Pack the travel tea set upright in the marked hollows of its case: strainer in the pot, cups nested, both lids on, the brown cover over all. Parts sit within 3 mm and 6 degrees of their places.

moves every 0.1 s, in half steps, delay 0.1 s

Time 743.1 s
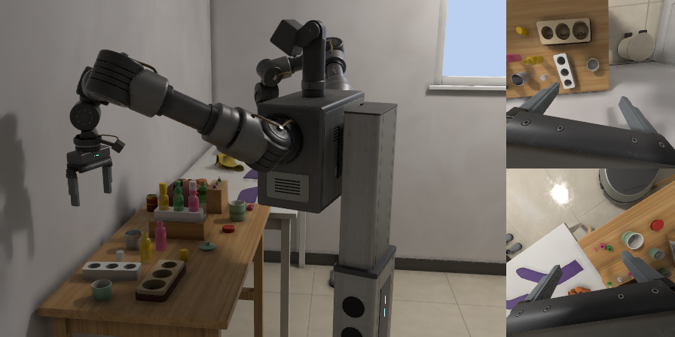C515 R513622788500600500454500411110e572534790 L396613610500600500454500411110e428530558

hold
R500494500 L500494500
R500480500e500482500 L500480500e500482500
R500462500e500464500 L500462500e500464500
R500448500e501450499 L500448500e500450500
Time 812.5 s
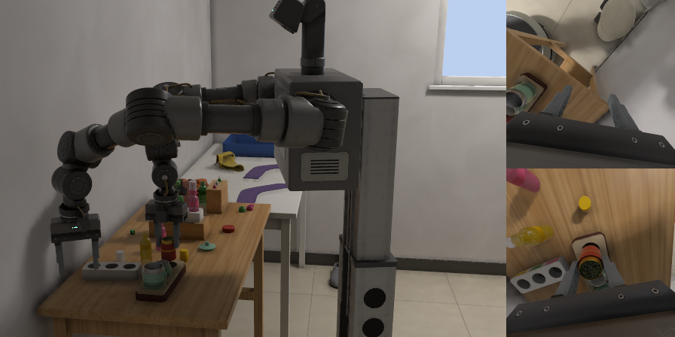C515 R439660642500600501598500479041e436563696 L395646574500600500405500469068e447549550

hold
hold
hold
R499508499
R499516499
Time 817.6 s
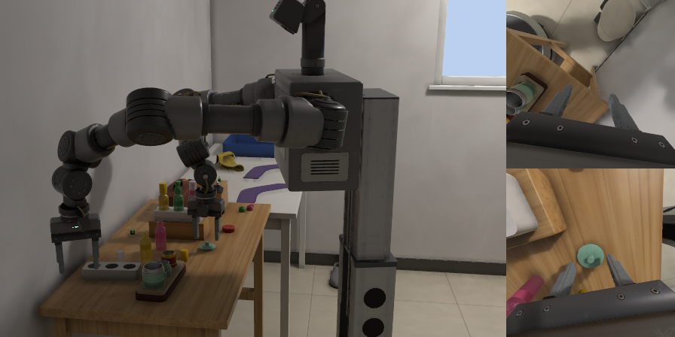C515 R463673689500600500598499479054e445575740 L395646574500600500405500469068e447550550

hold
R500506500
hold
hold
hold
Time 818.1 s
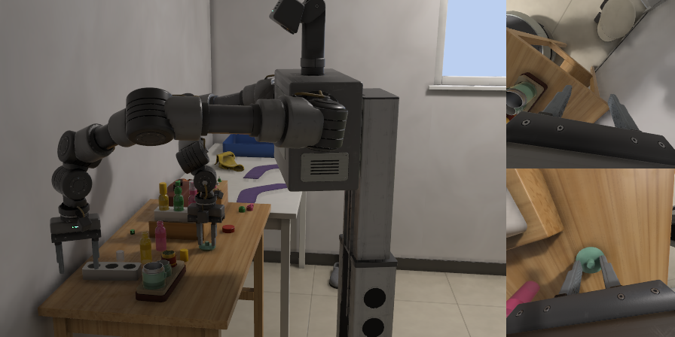C515 R463677689500600500598500479033e446578740 L395646574500600500405500469068e447550550

hold
R500500500500500500467
hold
hold
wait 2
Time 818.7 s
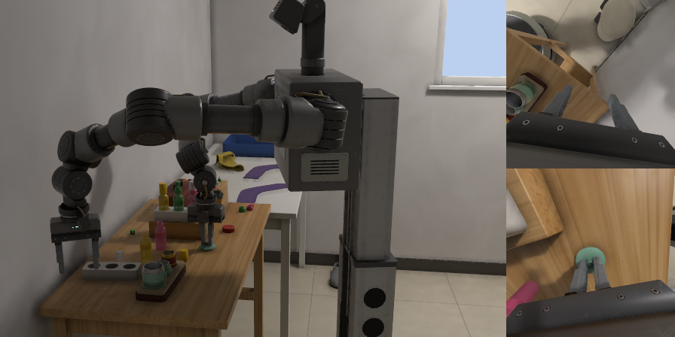C515 R463677689500600499598500479012e446578740 L395646574500600500405500469068e447550550

hold
R500492497
R500476494
R493458480
R484444458
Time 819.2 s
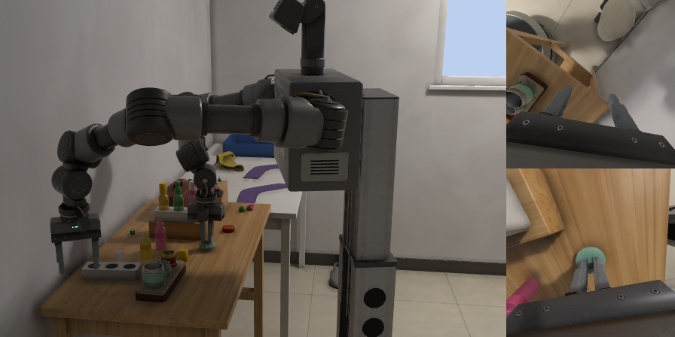C515 R463674688500600499598500479012e445577740 L395646574500600500405500469068e447550550

R474444432
R467450412e466450405
R463458402e470458401
R463462399
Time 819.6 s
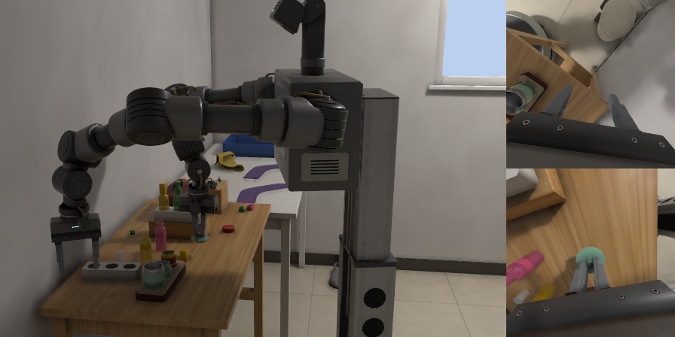C515 R457663672500600500598500479012e438566723 L395646574500600500405500469068e447549550

R463464399500500500500
R462466400
R461468396
R461472396
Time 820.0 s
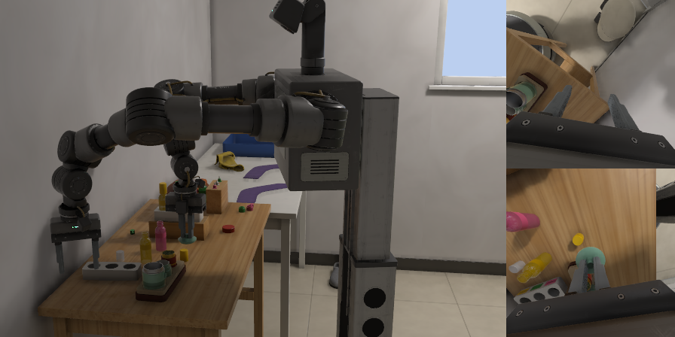C515 R450657655501600500598499479012e436562709 L395646574500600500405500469068e447549550

R461476393e503476404
R461478393e505480404
R459478394
R461478396
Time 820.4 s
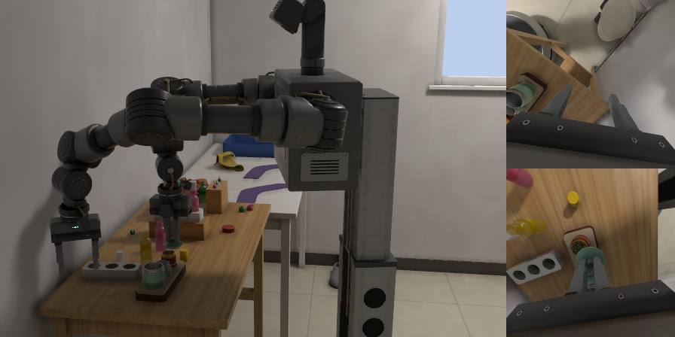C515 R442653634501600500598499479012e436558691 L395646574500600500405500469068e447550550

R462484400
R466492407
R473504428
R484516452
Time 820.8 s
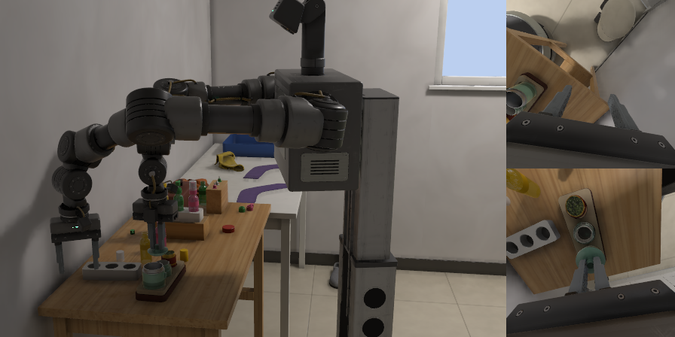C515 R435650615501600500598499479012e440557672 L395646574500600500405500469068e447549550

R491518478
R496512493
hold
hold
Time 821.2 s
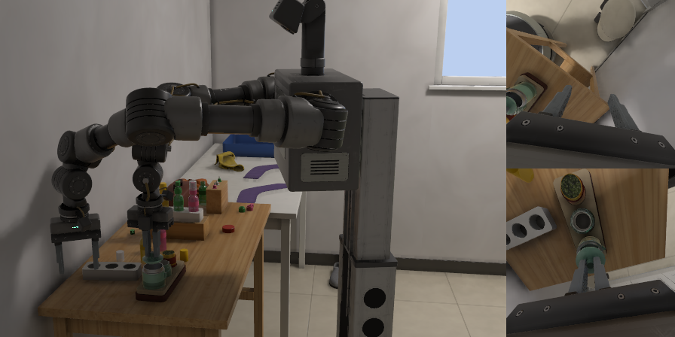C515 R433653610500600500598500479012e443560665 L395646574500600500405500469068e447549550

hold
R501508501
R500518503
R501524504
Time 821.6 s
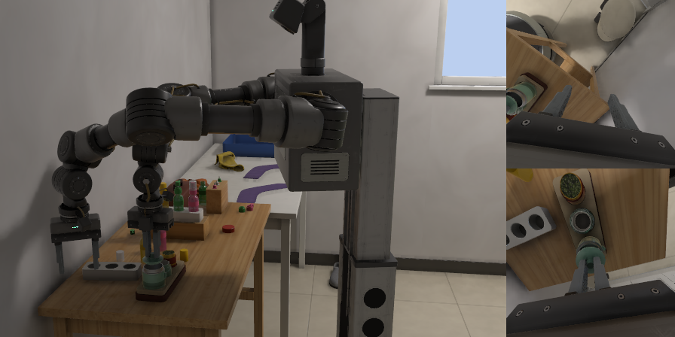C515 R433654610500600500598500479012e443560665 L395646574500600500405500469068e447549550

R500522503
R500514500
R500508500
R500504500
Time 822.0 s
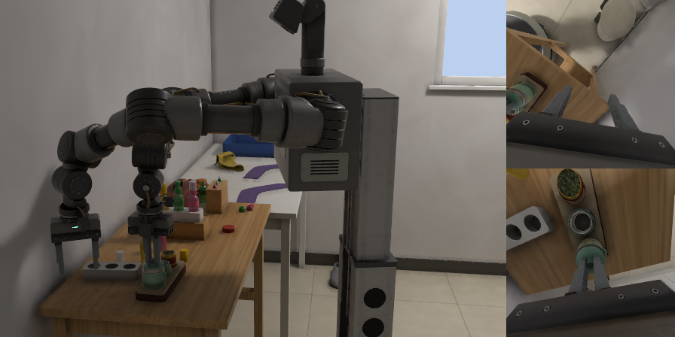C515 R433658610500600500598500479012e443563665 L395646574500600500405500469068e447550550

R500504500
hold
hold
R501500501
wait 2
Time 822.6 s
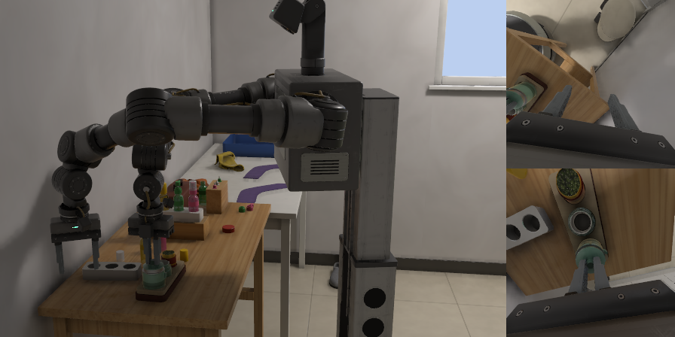C515 R433658610500600500598500479012e443564665 L395646574500600500405500469068e447550550

R500500500500500500540
R500500500500500500540
R500500500500500500540
R500498500500500500536
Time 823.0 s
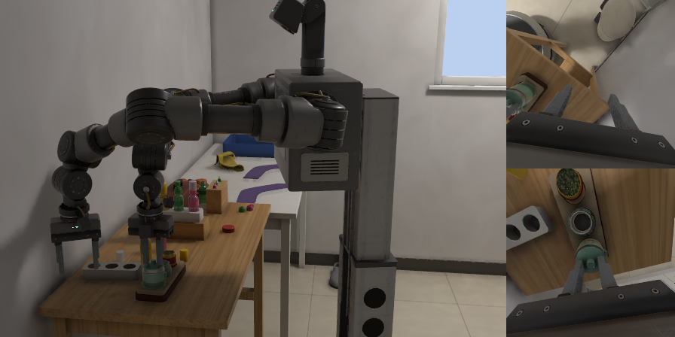C515 R433658611500600500598500479034e443564665 L395646574500600500405500469068e447550550

hold
hold
hold
hold
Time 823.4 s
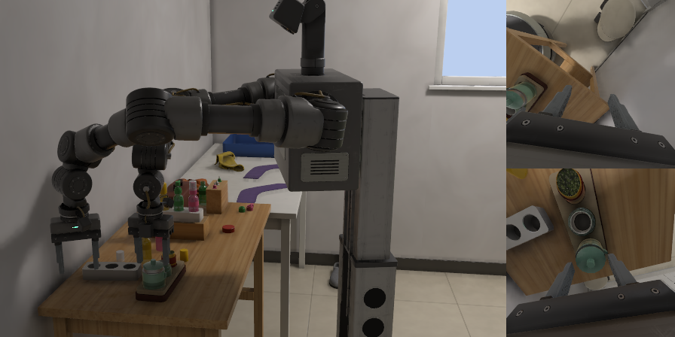C515 R433658610500600500598500479062e443564665 L395646574500600500405500469068e447550550

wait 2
R501490504
R502476509
R504468529e486466529
R507470556e479468554 Le501498499
R512482586
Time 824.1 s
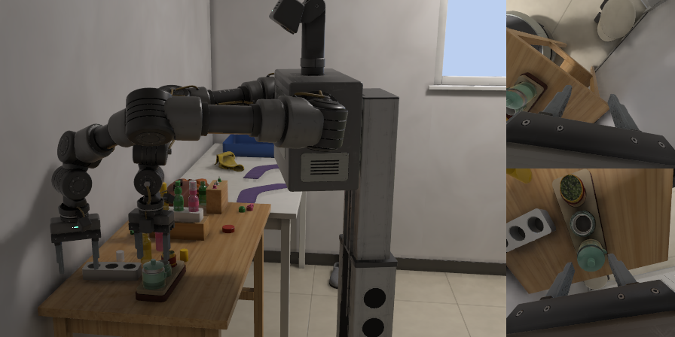C515 R433655612500600500598500479062e442561668 L395646574500600500405500469068e447549550

R520498606
R529508616
R537512620
R546512617e487504603
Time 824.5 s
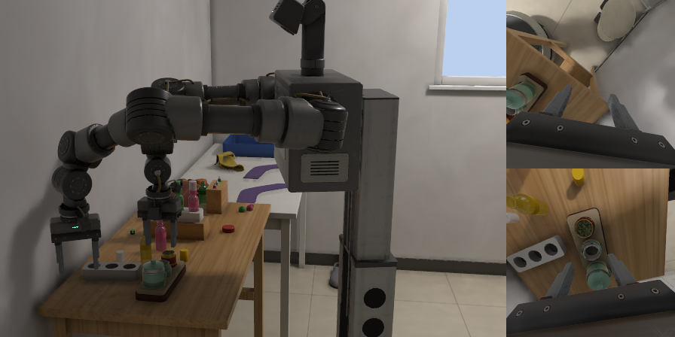C515 R437653631500600499598500479062e437559687 L395646574500600500405500469068e447549550

R550512613e493500597
R555512609
R559514608
R561512607
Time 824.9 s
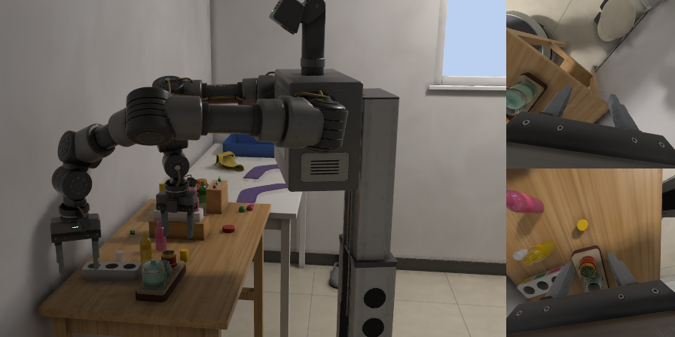C515 R447656654500600500598500479062e436559707 L395646574500600500405500469068e447549550

R563514607
R562512605
R562512605
R560512610e533514594
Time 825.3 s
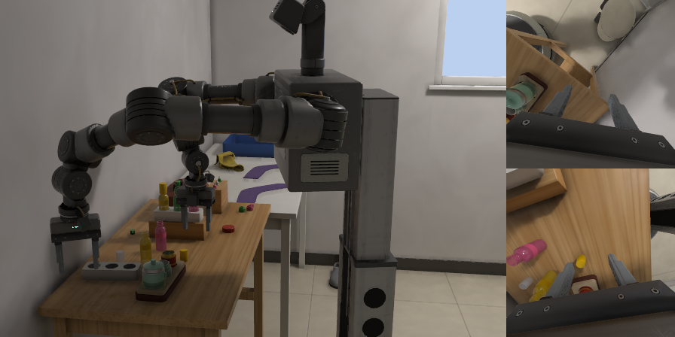C515 R458658674500600499598500479062e439563725 L395646574500600500405500469068e447549550

R558512609e543514599
R555514612e555514612
R547512613e572516623
R544518616e593518634
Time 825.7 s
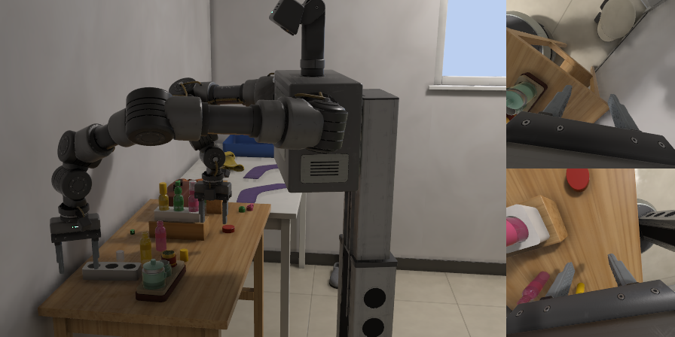C515 R470660696500600500598500479062e447565746 L395646574500600500405500469068e447549550

R535518617
R526526611
R518542602
R511546579
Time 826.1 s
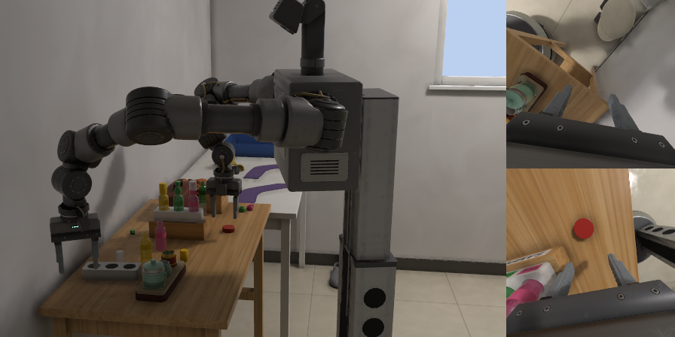C515 R477664718500600499598500479062e468568773 L395646574500600500405500469068e447549550

R504544547
R500530518501498501500
R498516504
hold
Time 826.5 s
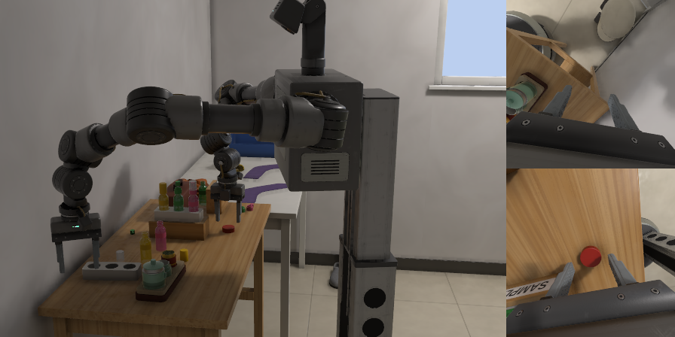C515 R479673729500600500598500479062e482572782 L395646574500600500405500469068e447549550

hold
hold
R501512499
R502526496
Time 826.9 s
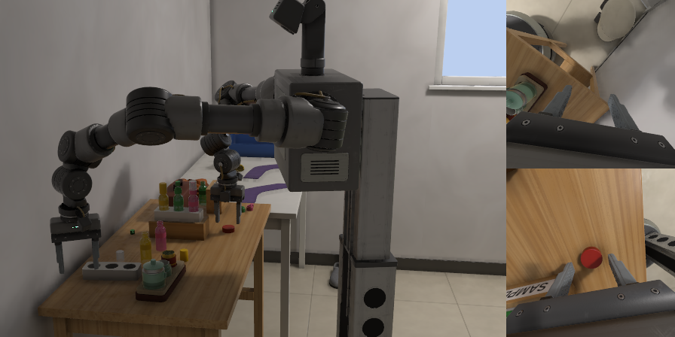C515 R479673729500600500598500480062e482572782 L395646574500600500405500469068e447549550

R502534496
R501530499
R501520501
R501508501
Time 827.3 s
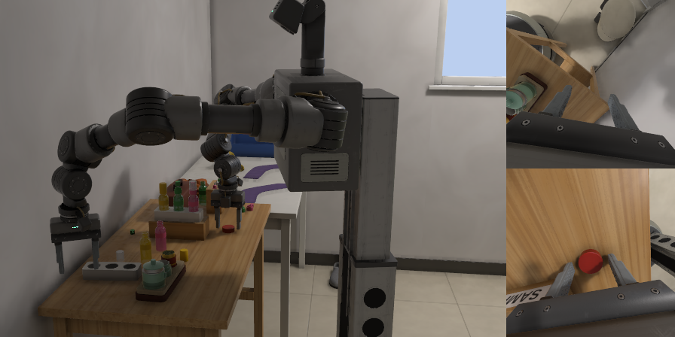C515 R479679729500600500598500480062e481576781 L395646574500600500405500469068e447549550

hold
hold
hold
R500500500500500500469
hold
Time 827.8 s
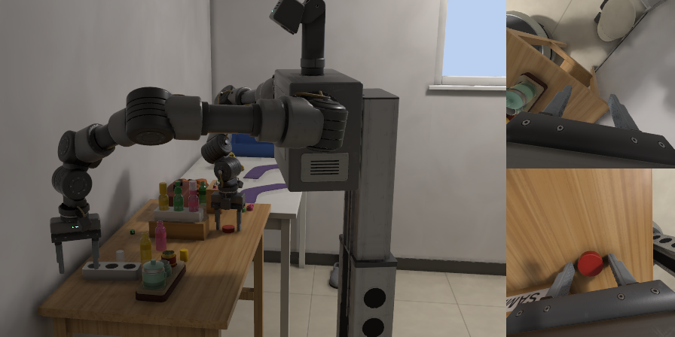C515 R479680729500600500598500480062e481576781 L395646574500600500405500469068e447549550

hold
hold
hold
hold
R500490497e492490497
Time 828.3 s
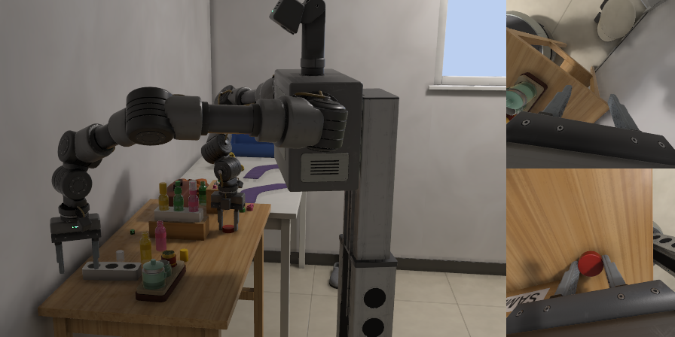C515 R479680729500600500598500480042e481576781 L395646574500600500405500469068e447549550

R500476492
R499464474
R499462448
R495472419
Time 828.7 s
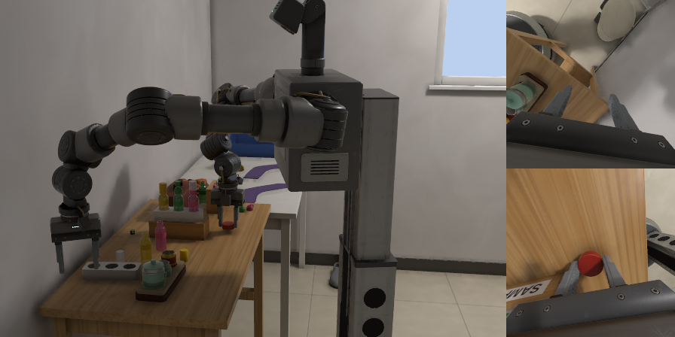C515 R479675726500600500598500480042e479574780 L395646574500600500405500469068e447549550

R490484396
R485496387
R481498383e391514354
R477500384e408506355
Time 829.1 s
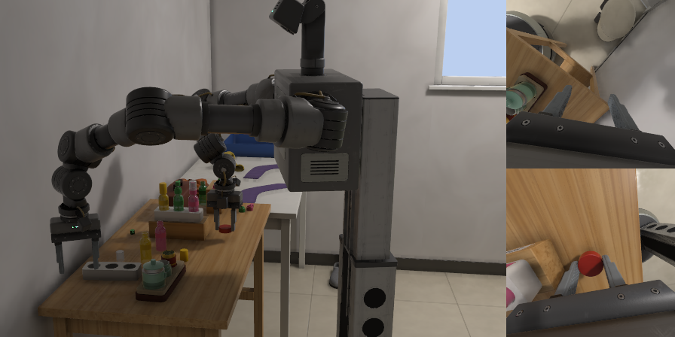C515 R476672706500600500598500480042e459577761 L395646574500600500405500469068e447549550

R470500385
R462500389
R457498391
R451490394
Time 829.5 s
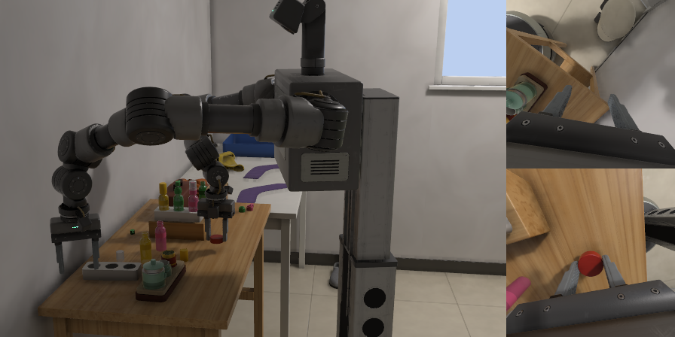C515 R469672681500600500598500480042e441577729 L395646574500600500405500469068e447549550

R448478399
R440470403e478460418
R434470406
R431464411
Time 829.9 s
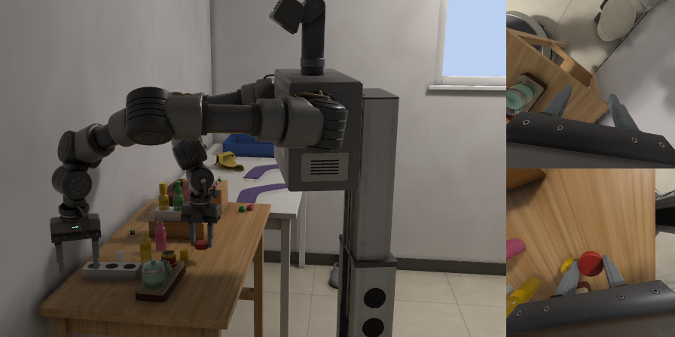C515 R459668664500600500598500480042e438574716 L395646574500600500405500469068e447549550

R432454418
R432450427499502501500
R433458434
R446478449
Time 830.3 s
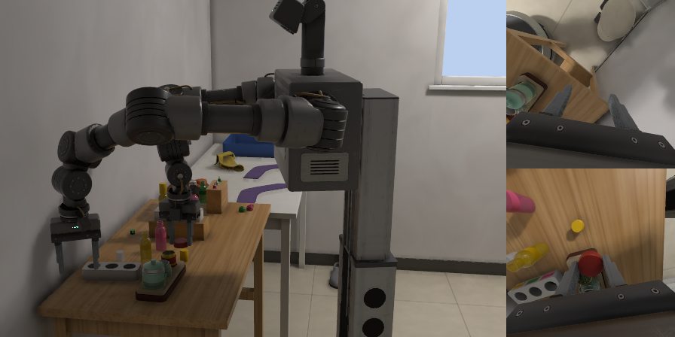C515 R444659647500600500598500479042e436564701 L395646574500600500405500469068e447549550

R464498465
R481508482
hold
R497502500
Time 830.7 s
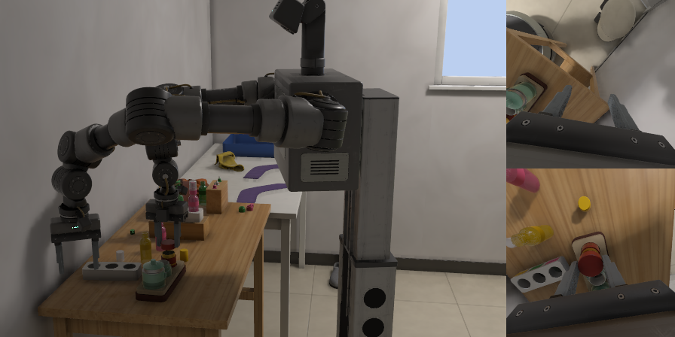C515 R439659642500600500598500479042e436564697 L395646574500600500405500469068e447549550

hold
hold
R501510501
R501518501
